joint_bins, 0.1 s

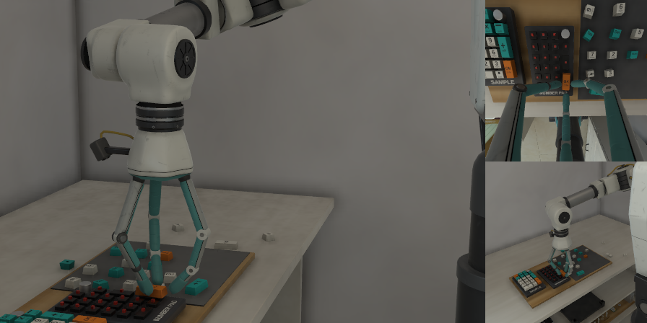R joints 76 27 -98 100 -107 78 20, 431 -14 50, 2 -1 -100, -57 -82 0, 25, tips 0 -18 199, 16 9 200, -16 9 200. Torso joints 395. Base. Camera 138 891 399, 20 -96 -20, -98 -20 1

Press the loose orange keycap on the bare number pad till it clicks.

128 128 129 126 130 128 125 21 128 129 128 127 128 128 128 128 128 128 128 128 128
